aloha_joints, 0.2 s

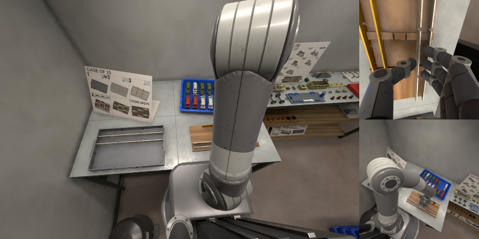R joints -23 19 -51 138 1 48 128, 319 -146 77, -21 0 -98, -98 0 21, 9, tips 0 -17 176, 30 15 178, 0 15 178, -30 15 178. Torso joints 694. Base. Head -5 57. Camera 9 151 770, 54 -4 -84, -8 -100 0
[-0.405, 0.327, -0.898, 2.413, 0.019, 0.841, 2.232, 0.06, 0.000, -0.017, 0.176, 0.030, 0.015, 0.178, 0.000, 0.015, 0.178, -0.030, 0.015, 0.178, 0.694, 0.000, 0.000, 0.000, -0.081, 1.001]

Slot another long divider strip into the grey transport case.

[-0.369, 0.367, -0.863, 2.422, 0.077, 0.797, 2.204, 0.06, 0.000, -0.017, 0.176, 0.030, 0.015, 0.178, 0.000, 0.015, 0.178, -0.030, 0.015, 0.178, 0.694, 0.000, 0.000, 0.000, -0.080, 1.001]
